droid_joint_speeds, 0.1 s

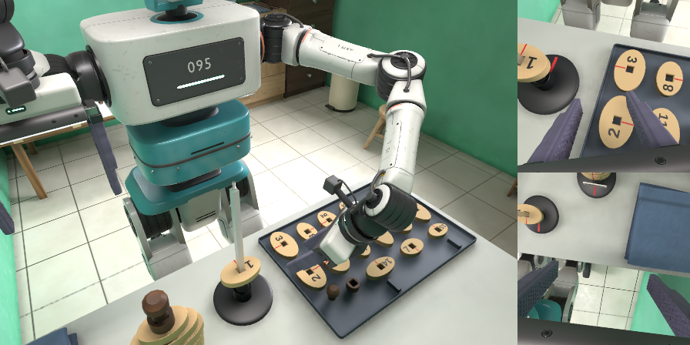R joints -8 120 37 125 -50 92 -132, 300 -290 357, 0 0 -100, 0 -100 0, 128. L joints 86 24 -109 77 -56 80 -113, 389 81 80, -52 -22 -83, -38 92 0, 63. Torso joints 364. Base. Camera 750 -251 672, -68 42 -60, 54 84 -2

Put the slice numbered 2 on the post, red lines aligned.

[-0.03, -0.02, -0.03, 0.04, -0.05, -0.05, 0.02, 0.00, 0.00, -0.28, -0.19, -0.37, -0.01, 0.24, -0.68, 0.51, 0.021, 0.000, 0.000, 0.00]
